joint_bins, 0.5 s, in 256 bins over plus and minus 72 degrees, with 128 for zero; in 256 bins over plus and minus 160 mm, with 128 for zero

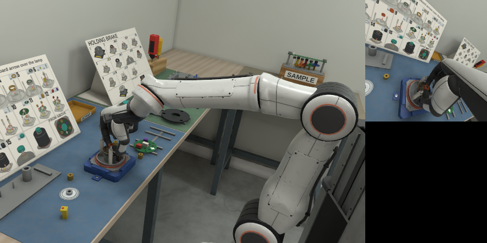R joints 27 -15 123 -39 43 32, 483 -265 918, 5 -6 -100, 61 -79 7, 1, tips 24 49 154, 26 81 156, 9 62 98, -14 57 87, -30 57 79. Torso joints 315. Base. Camera 355 604 1489, -8 -89 -45, -99 2 14

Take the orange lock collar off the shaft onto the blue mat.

128 128 127 128 129 127 0 128 128 128 128 128 128 128 129 122 127 129 124 127 130 124 128 128 128 128
